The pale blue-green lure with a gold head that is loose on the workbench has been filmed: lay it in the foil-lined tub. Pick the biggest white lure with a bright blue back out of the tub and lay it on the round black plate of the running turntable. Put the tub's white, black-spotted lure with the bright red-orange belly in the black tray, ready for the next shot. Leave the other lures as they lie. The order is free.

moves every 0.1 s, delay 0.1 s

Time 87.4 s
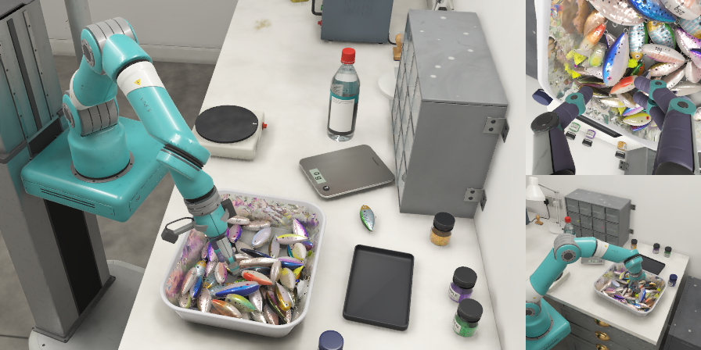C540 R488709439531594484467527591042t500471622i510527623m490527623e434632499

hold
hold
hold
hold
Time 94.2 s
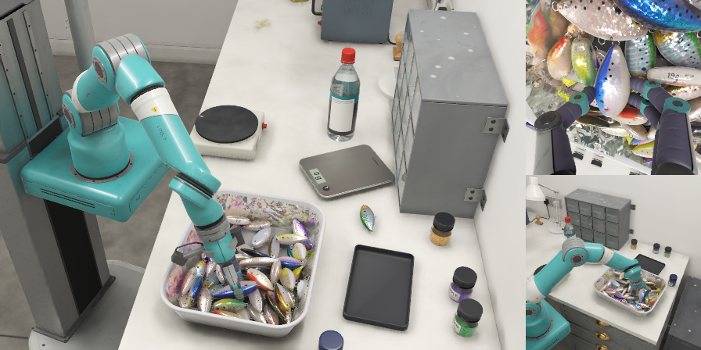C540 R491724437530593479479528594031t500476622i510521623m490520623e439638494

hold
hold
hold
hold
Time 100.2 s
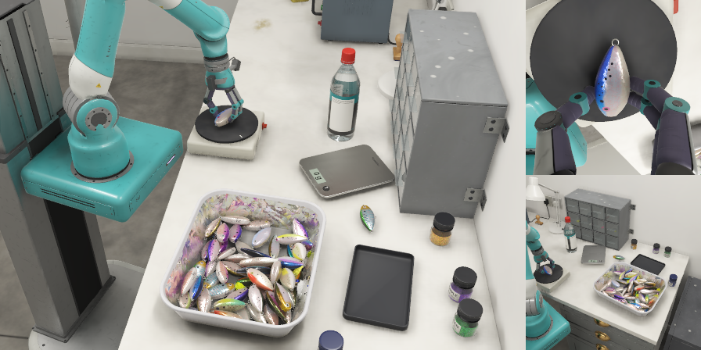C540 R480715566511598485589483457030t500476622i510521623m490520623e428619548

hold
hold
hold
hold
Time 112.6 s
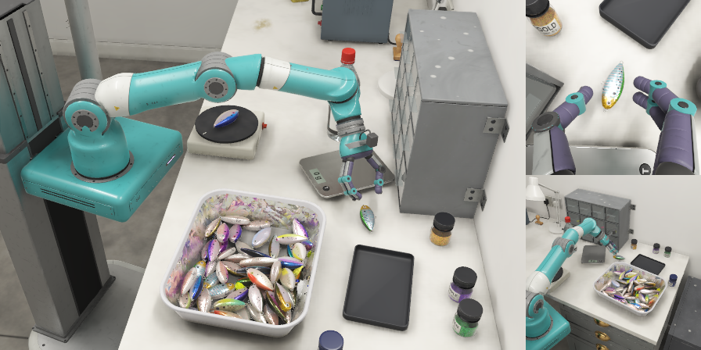C540 R558716496524573437410494458041t500471622i510527623m490527623e479669534

hold
hold
hold
hold
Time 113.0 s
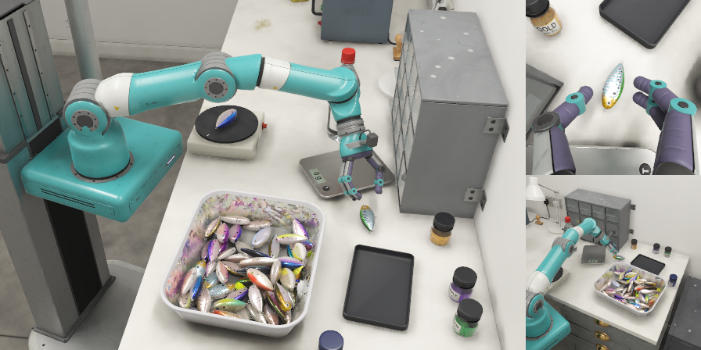C540 R558716496524573437410494458041t500471622i510527623m490527623e479669534

hold
hold
hold
hold
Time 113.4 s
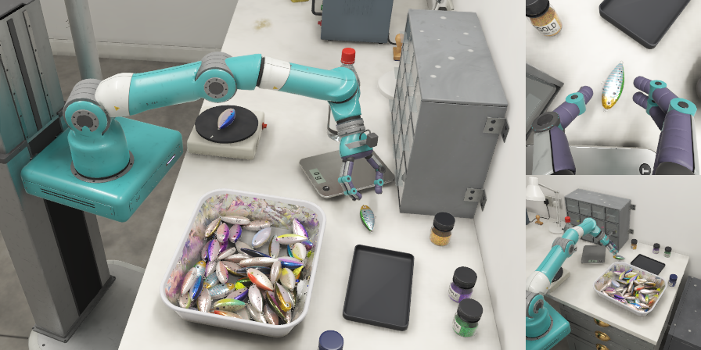C540 R558716496524573437410494458041t500471622i510527623m490527623e479669534

hold
hold
hold
hold
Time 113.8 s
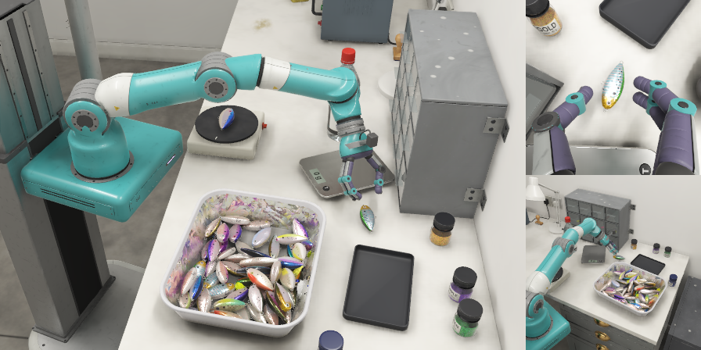C540 R558716496524573437410494458041t500471622i510527623m490527623e479669534

hold
hold
hold
hold
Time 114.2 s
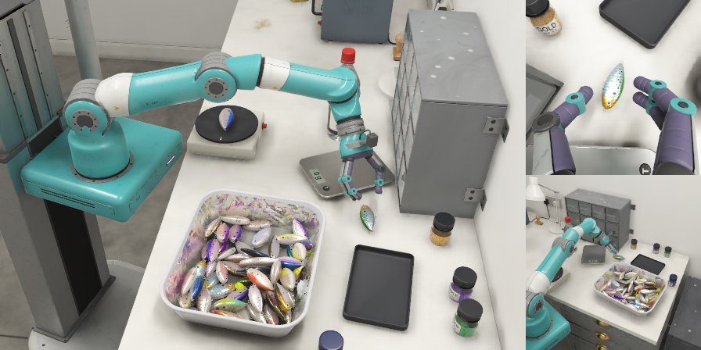C540 R558716496524573437410494458041t500471622i510527623m490527623e479669534

hold
hold
hold
hold
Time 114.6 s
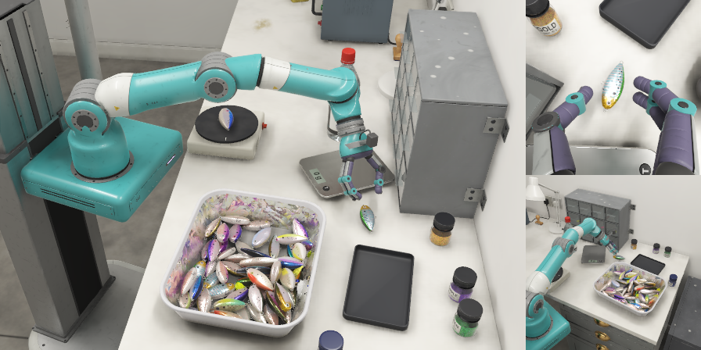C540 R558716496524573437410494458041t500471622i510527623m490527623e479669534

hold
hold
hold
hold
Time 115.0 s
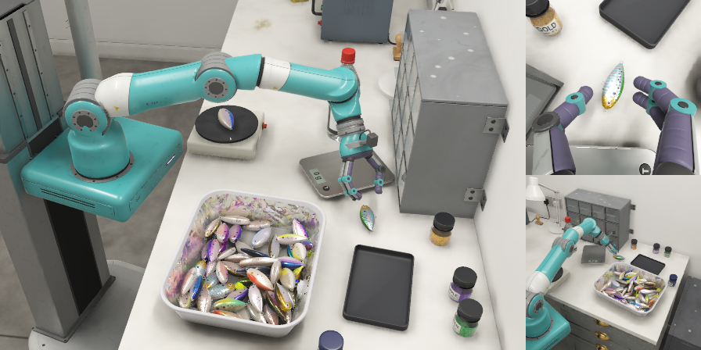C540 R558716496524573437410494458041t500471622i510527623m490527623e479669534

hold
hold
hold
hold
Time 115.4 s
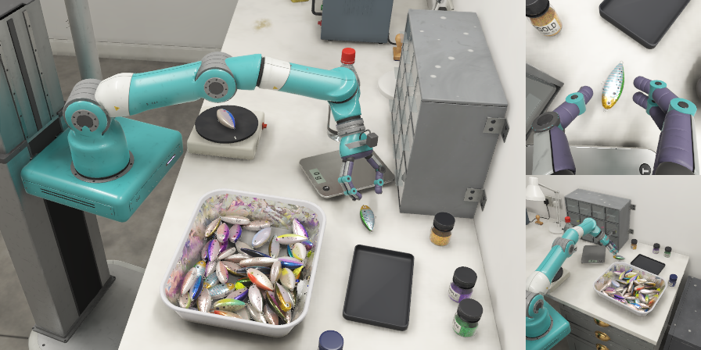C540 R558716496524573437410494458041t500471622i510527623m490527623e479669534

hold
hold
hold
hold
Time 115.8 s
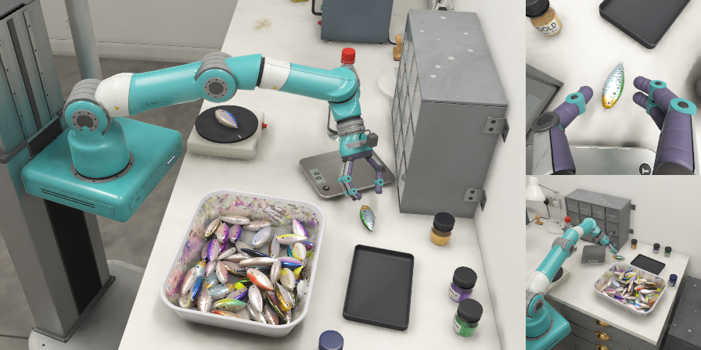C540 R558716496524573437410494458041t500471622i510527623m490527623e479669534

hold
hold
R502510494i500501500m500501500
R504520489
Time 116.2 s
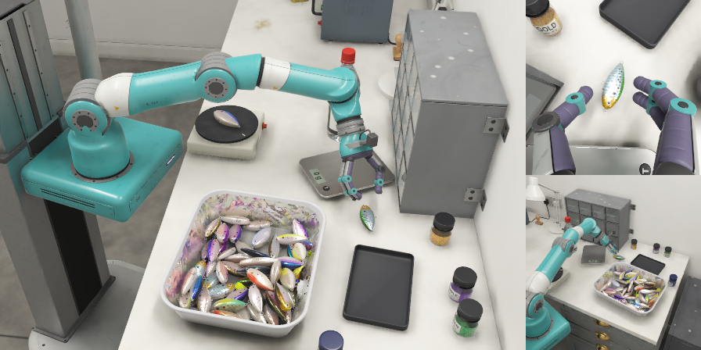C540 R558717496524573437410494458041t500471622i510527623m490527623e479670534

R504524489
R502520493
R500516497500499500500
R500513498
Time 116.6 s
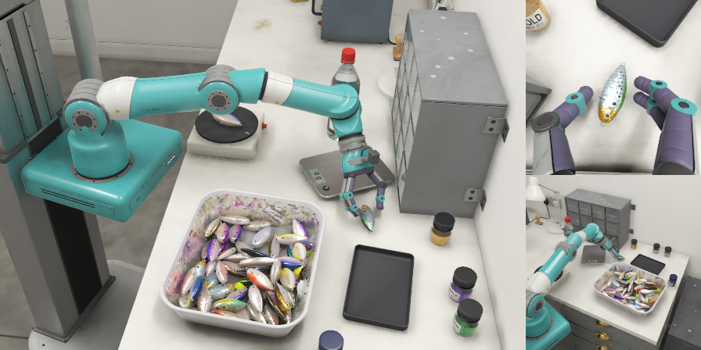C540 R559726492524574437410493458042t500471622i510528623m490528623e480676532

R500510499
R500508500
hold
hold
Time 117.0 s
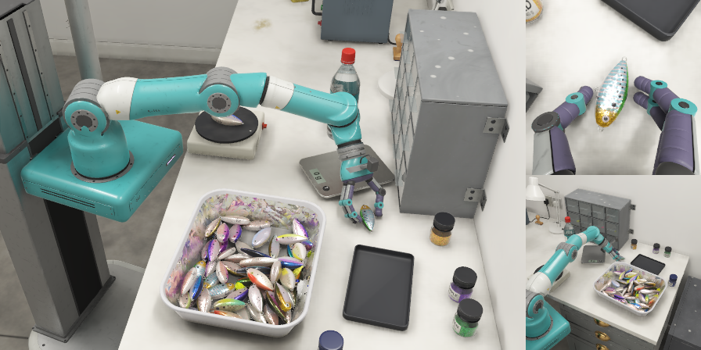C540 R559729492525574437410493457042t500471622i510528623m490528623e480677532

Rt500505500i500496500m500496500
Rm500495500
Rt500505500i500496500
Rt500506500i500496500m500495500
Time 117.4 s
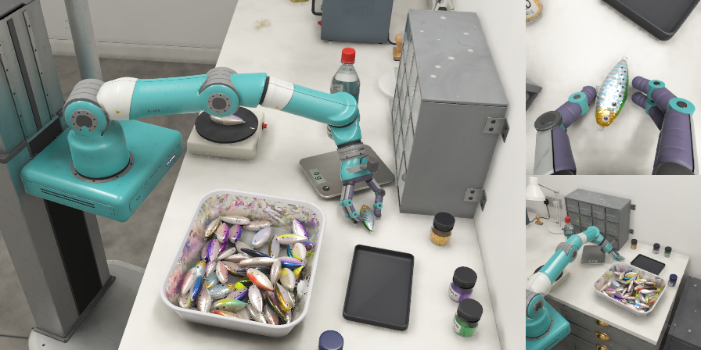C540 R559729492525574437410493457035t500476622i510524623m490525623e481677532

R500501500t500506500i500496500m500495500
Rt500506500i500496500m500495500
Rt500503500i500496500m500495500
Rt500500499i500496501m500499500
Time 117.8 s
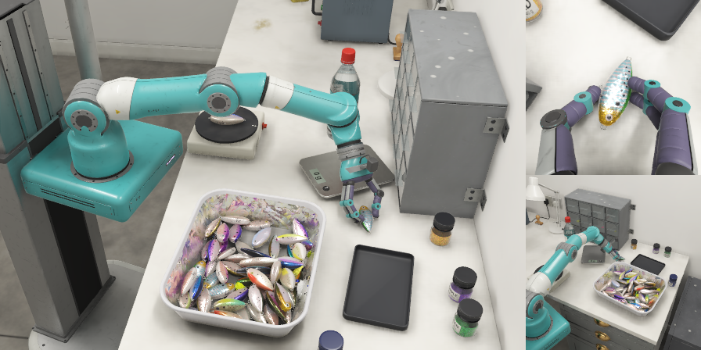C540 R559729492525573437410493457027t500480623i510521623m490523624e480677532

Rt500504499i500499500m500497499
Rt500509497i500496499m500493498
Rt500514495i500493497m500490497
Rt500514495i500491497m500489497
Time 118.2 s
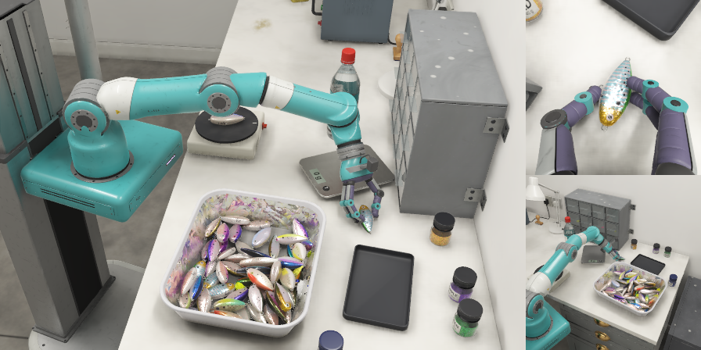C540 R559729492525573437410493457025t500482622i510520623m490523623e481677532

hold
Ri500491497m500488497
Rt500512496
hold
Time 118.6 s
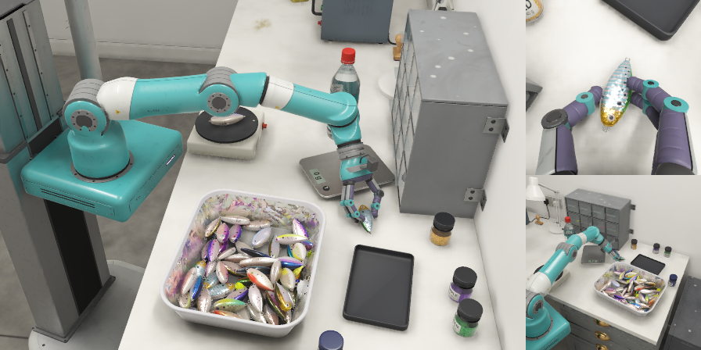C540 R559729492525573437410493457024t500483622i510520623m490522623e480677532

hold
hold
hold
hold
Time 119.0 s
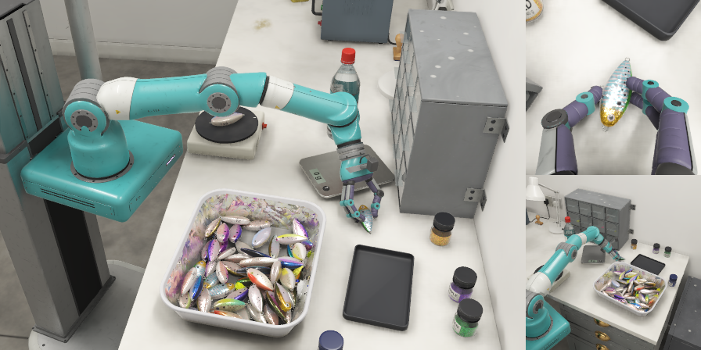C540 R559729492525573437410493457024t500483622i510519623m490522623e480677532

hold
hold
hold
hold
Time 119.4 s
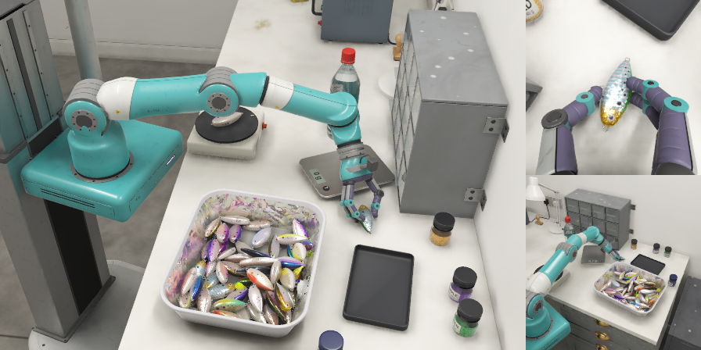C540 R559729492525573437410493457024t500483622i510519623m490522623e480677532

hold
hold
hold
hold
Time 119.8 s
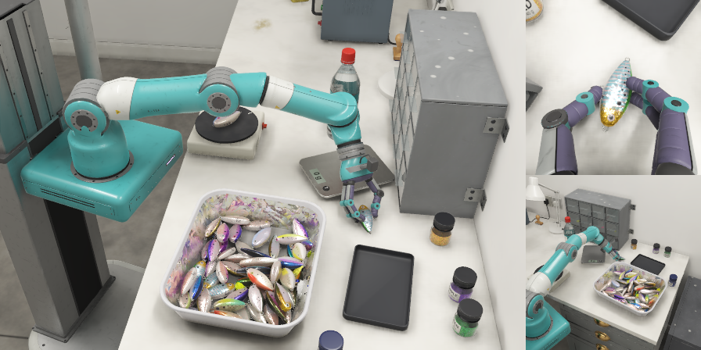C540 R559729492525573437410493457024t500483622i510519623m490522623e480677532

hold
hold
hold
hold
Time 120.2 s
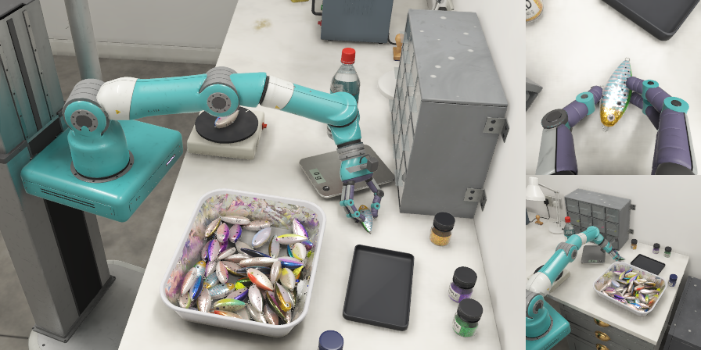C540 R559729492525573437410493457024t500483622i510519623m490522623e480677532

hold
hold
hold
hold
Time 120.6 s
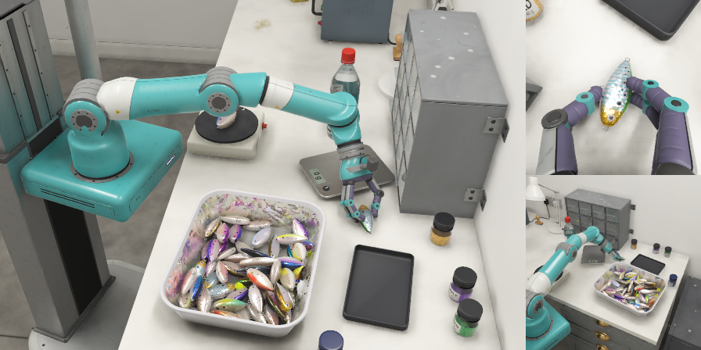C540 R559729492525573437410493457024t500483622i510519623m490522623e480677532

hold
hold
hold
hold
